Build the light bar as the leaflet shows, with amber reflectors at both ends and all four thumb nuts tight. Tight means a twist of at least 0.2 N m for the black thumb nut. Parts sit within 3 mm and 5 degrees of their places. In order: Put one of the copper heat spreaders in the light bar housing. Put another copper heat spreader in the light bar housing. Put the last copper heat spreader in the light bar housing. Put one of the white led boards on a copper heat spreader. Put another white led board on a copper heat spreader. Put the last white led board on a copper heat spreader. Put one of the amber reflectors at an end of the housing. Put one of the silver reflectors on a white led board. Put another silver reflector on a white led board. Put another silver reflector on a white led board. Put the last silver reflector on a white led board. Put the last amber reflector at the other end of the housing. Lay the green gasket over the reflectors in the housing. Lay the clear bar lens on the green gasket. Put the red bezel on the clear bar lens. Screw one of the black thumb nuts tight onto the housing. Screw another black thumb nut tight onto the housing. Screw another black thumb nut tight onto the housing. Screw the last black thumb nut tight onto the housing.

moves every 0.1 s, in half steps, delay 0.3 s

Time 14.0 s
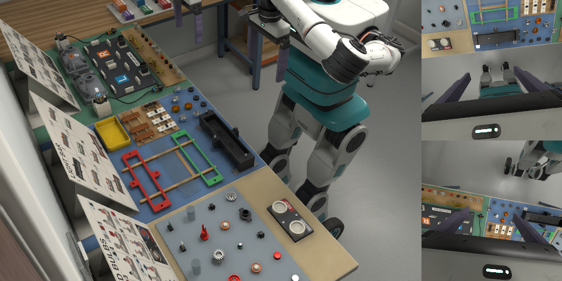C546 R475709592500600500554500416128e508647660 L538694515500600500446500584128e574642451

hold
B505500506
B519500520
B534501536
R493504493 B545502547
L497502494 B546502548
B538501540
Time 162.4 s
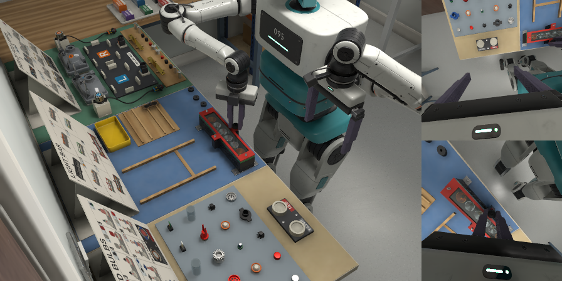C546 R516753514500600500595500470023e465679568 L571694443500600500449500586128e634661420

R502500500500548500500
R502500500500592500500
R502500498500610500500
R502500498500614500500
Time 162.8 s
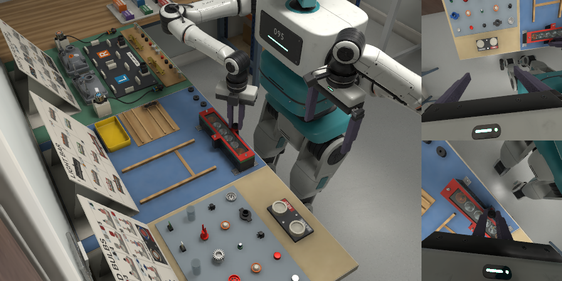C546 R516753514500600500590500456023e465680568 L571694443500600500449500586128e634661420

R504500498498614500500e500508500
R504500498498614500500
R504500498498614498500
R504500498498616498500
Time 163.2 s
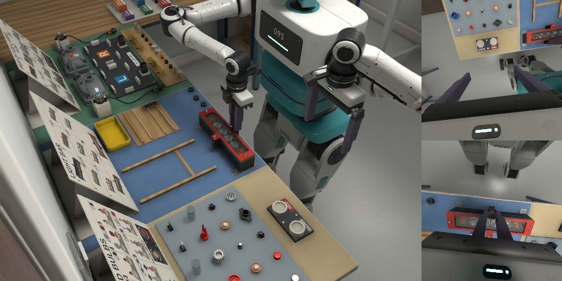C546 R516753514499600500528500404023e465682568 L571694443500600500449500586128e634661420

R504500498498616498500
R504500498498614498500
R504500498498614498500
R504500498498616498500
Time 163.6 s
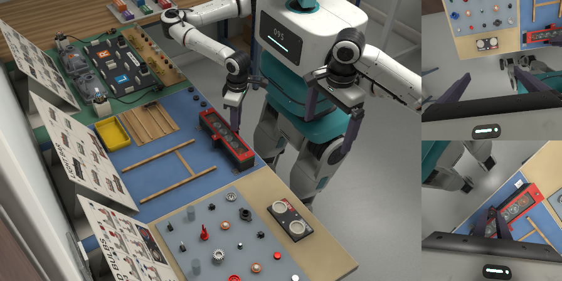C546 R516754514499600500445500416023e465685568 L571694443500600500449500586128e634661420

R504500498498616500500e500510502
R502500496498614500500
R502500496498614500500
R502500496498614500500
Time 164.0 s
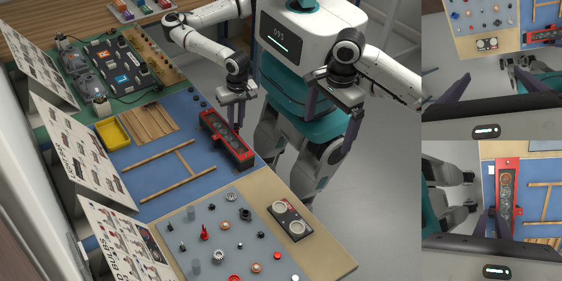C546 R516754514500600500401500486023e466688569 L571694443500600500449500586128e634661420

R502500496498604500500
R502500496498594500500
R502500498498592500500
R502500498498592500500
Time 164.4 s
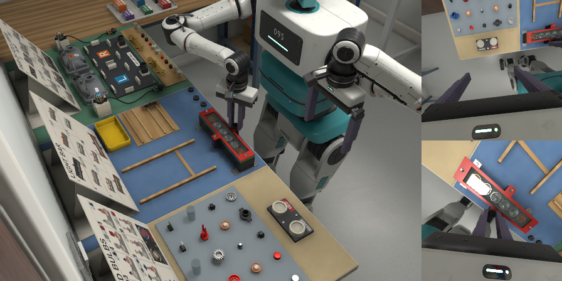C546 R516754514500600501422500563023e466691569 L571694443500600500449500586128e634661420

R502500498498592500500
R502500498498590500500
R502500498500590498500
R502500498500584498500
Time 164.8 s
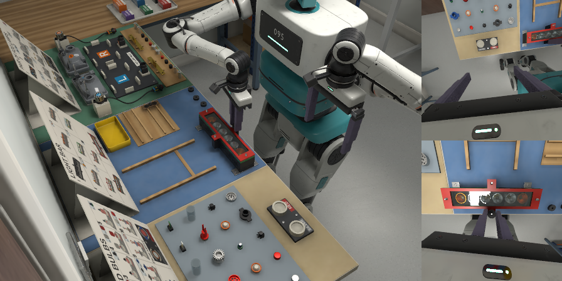C546 R516754514500600500478500597025e467695569 L571694443500600500449500586128e634661420

R500500498500554500500
hold
hold
hold
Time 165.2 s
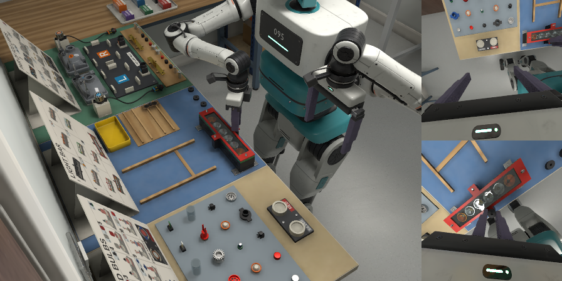C546 R517754514500600500532500595024e468698569 L571694443500600500449500586128e634661420

R500500498498502500510
hold
hold
hold
hold
